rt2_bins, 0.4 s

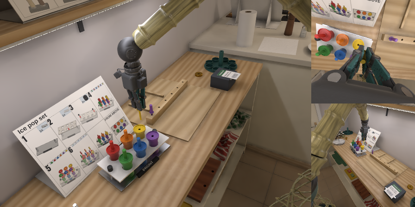R 834 5 1073, 0 0 -100, -40 -91 0, 8. Base. Camera 492 711 1616, 29 -76 -58, -95 -30 -8

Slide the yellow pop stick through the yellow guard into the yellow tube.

0 130 141 118 128 128 128 255 128 128 128
